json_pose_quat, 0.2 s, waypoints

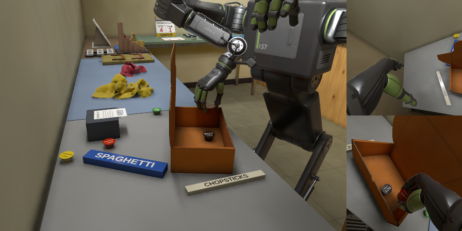R 335 -73 107, -2 -2 -100, 98 -21 -1, 28, tips 15 24 124, 21 67 125, 4 67 125, -12 62 122, -27 64 109. L 507 236 418, 0 0 -100, -100 0 0, 96, tips 15 12 123, 21 -106 124, 4 -106 125, -13 -107 122, -28 -104 102. Base. Camera 964 507 454, -57 -71 -41, -78 62 0
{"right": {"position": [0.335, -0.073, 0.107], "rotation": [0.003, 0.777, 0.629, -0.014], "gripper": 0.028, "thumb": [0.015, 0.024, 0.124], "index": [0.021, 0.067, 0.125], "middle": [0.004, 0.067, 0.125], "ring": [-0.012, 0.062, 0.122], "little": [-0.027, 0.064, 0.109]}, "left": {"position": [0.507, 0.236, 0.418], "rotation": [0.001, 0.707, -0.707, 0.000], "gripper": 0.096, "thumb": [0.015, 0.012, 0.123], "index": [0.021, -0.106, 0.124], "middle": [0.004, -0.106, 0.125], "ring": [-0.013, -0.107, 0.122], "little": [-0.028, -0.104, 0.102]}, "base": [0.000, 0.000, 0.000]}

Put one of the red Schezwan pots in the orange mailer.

{"right": {"position": [0.337, -0.073, 0.061], "rotation": [0.003, 0.776, 0.630, -0.005], "gripper": 0.013, "thumb": [0.016, 0.034, 0.122], "index": [0.020, 0.061, 0.124], "middle": [0.004, 0.064, 0.124]}, "left": {"position": [0.506, 0.235, 0.419]}}
